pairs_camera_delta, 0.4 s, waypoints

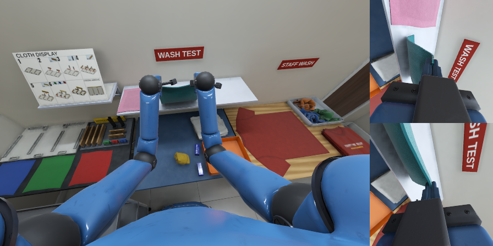R 67 -223 702, -5 -26 96, -4 -96 -27, 3. L -141 -201 685, -4 -26 97, -3 -97 -26, 6. Base. Head -6 52. Camera 1761, 0 -62 -79

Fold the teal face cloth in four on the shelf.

R: position x=+10 y=-33 z=-25 rotation rx=-8.0 ry=+0.3 rz=-0.3 grip=-3 | L: position x=+5 y=-33 z=-25 rotation rx=-8.1 ry=+0.3 rz=-0.3 grip=-6 | head pan=+0.1 tilt=+0.1
